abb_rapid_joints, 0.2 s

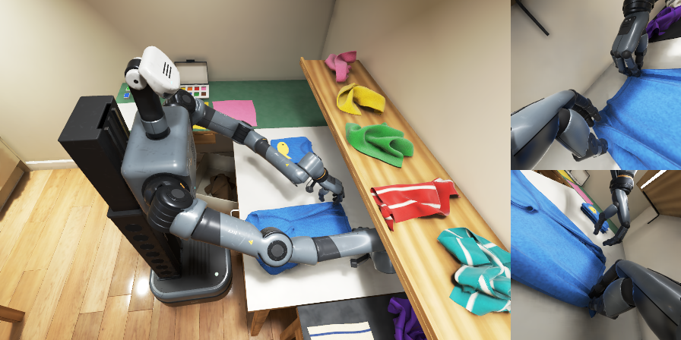R joints 62 34 -32 34 95 -79 -90, 709 -251 823, 14 8 -99, 8 99 9, 0, tips 15 40 123, 24 52 125, 6 53 125, -13 48 121. L joints 51 17 -52 83 21 -69 47, 658 -64 859, 7 -2 -100, -95 30 -7, 32, tips 17 -22 123, 26 -71 124, 6 -71 125, -15 -71 121. Torso joints 604. Base. Camera 230 -573 1721, 13 63 -77, 99 -14 5
T_ROB_R: MoveAbsJ [61.9,33.7,-32.2,33.8,94.5,-78.7,-89.9], vmax, fine, tool0;
T_ROB_R: g_MoveTo 0.0;
T_ROB_R: Set_thumb [15.3,40.5,123.5];
T_ROB_R: Set_index [23.9,51.5,125.0];
T_ROB_R: Set_middle [5.6,53.3,124.8];
T_ROB_R: Set_ring [-12.6,47.5,120.8];
T_ROB_L: MoveAbsJ [50.8,16.5,-52.5,82.6,20.9,-68.8,47.1], vmax, fine, tool0;
T_ROB_L: g_MoveTo 32.2;
T_ROB_L: Set_thumb [17.0,-22.3,123.4];
T_ROB_L: Set_index [25.7,-71.1,124.4];
T_ROB_L: Set_middle [5.6,-71.0,124.8];
T_ROB_L: Set_ring [-14.7,-70.5,121.4];
Set_torso [603.7];
Set_base [0.0,0.0,0.0];

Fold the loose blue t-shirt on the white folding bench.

T_ROB_R: MoveAbsJ [61.8,33.8,-32.2,33.9,94.5,-78.7,-89.9], vmax, fine, tool0;
T_ROB_R: Set_thumb [22.2,78.7,102.4];
T_ROB_R: Set_index [21.9,28.5,113.1];
T_ROB_R: Set_middle [5.6,40.9,118.1];
T_ROB_R: Set_ring [-12.8,47.4,120.8];
T_ROB_L: MoveAbsJ [49.7,17.1,-52.9,86.9,21.2,-70.2,45.7], vmax, fine, tool0;
T_ROB_L: g_MoveTo 23.6;
T_ROB_L: Set_thumb [17.0,-27.1,122.4];
T_ROB_L: Set_index [25.8,-68.8,123.9];
T_ROB_L: Set_middle [5.6,-69.3,124.3];
T_ROB_L: Set_ring [-15.1,-70.0,121.5];
Set_base [0.2,0.0,0.0];
